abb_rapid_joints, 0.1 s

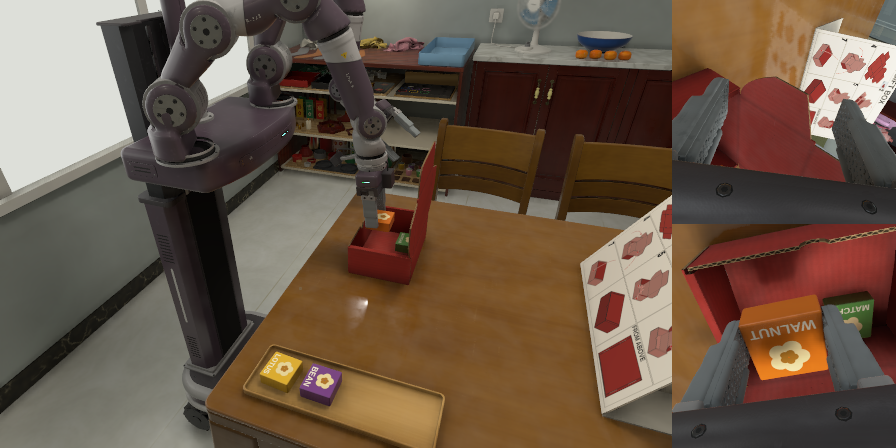R joints -25 34 25 99 -8 17 32, 424 -29 915, 10 0 -100, -1 100 0, 55. L joints 15 12 47 127 -25 -61 -87, 430 205 1000, 81 -16 -57, 57 -1 82, 80. Torso joints 771. Base. Camera 660 -858 1432, -32 79 -53, 93 36 -3
T_ROB_R: MoveAbsJ [-25.1,34.3,25.0,98.7,-8.2,17.1,32.0], vmax, fine, tool0;
T_ROB_R: g_MoveTo 55.5;
T_ROB_L: MoveAbsJ [15.3,12.2,46.9,126.7,-24.9,-60.6,-87.4], vmax, fine, tool0;
T_ROB_L: g_MoveTo 79.7;
Set_torso [770.8];
Set_base [0.0,0.0,0.0];

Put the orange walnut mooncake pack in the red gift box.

T_ROB_R: MoveAbsJ [-24.9,34.6,24.9,98.4,-8.1,17.2,31.7], vmax, fine, tool0;
T_ROB_R: g_MoveTo 52.6;
Set_base [-0.1,0.1,0.0];
